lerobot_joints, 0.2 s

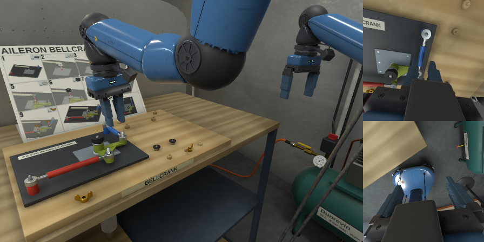R joints -3 -1 114 0 -113 4, 418 -195 132, 0 0 -100, 0 -100 0, 94. L joints 26 11 91 5 -102 -3, 472 385 90, 4 -8 -100, 37 -92 8, 23. Torso joints 815. Camera -108 415 308, 87 -33 -37, -35 -94 2
{"right_j1.pos": -3.5, "right_j2.pos": -1.0, "right_j3.pos": 113.8, "right_j4.pos": 0.0, "right_j5.pos": -112.8, "right_j6.pos": 3.5, "right_grip.pos": 100, "left_j1.pos": 25.8, "left_j2.pos": 11.5, "left_j3.pos": 90.8, "left_j4.pos": 4.9, "left_j5.pos": -102.3, "left_j6.pos": -2.9, "left_grip.pos": 25, "t1.pos": 815.3}

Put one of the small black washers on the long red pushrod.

{"right_j1.pos": -3.5, "right_j2.pos": -1.1, "right_j3.pos": 113.9, "right_j4.pos": 0.0, "right_j5.pos": -112.8, "right_j6.pos": 3.5, "right_grip.pos": 100, "left_j1.pos": 21.0, "left_j2.pos": 6.0, "left_j3.pos": 100.0, "left_j4.pos": 0.7, "left_j5.pos": -106.1, "left_j6.pos": 2.0, "left_grip.pos": 32, "t1.pos": 815.2}
